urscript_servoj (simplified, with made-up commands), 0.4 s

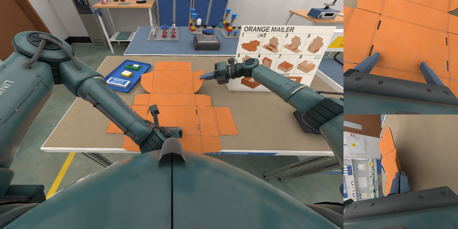R joints 66 39 -70 59 132 -53 -8, 639 -161 870, 32 83 -46, 21 -53 -82, 2. L joints 95 10 -122 132 38 -90 131, 357 33 819, 66 -2 -75, -3 -100 0, 110. Torso joints 320. Base. Head 0 52. Camera 104 0 1241, 62 0 -79, 0 -100 0
right: servoj([1.1570, 0.6768, -1.2241, 1.0354, 2.3023, -0.9243, -0.1359])
right: rq_move(251)
left: servoj([1.6550, 0.1811, -2.1229, 2.3102, 0.6672, -1.5669, 2.2861])
left: rq_move(0)
set_torso([0.320])
set_base([0.000, 0.000, 0.0000])
set_head([0.0019, 0.9071])

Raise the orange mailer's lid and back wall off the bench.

right: servoj([0.9929, 0.7672, -1.0237, 1.2175, 2.4009, -0.8428, -0.4215])
right: rq_move(255)
left: servoj([1.6459, 0.1902, -2.1293, 2.3003, 0.6652, -1.5401, 2.2833])
set_base([0.000, 0.000, 0.0003])
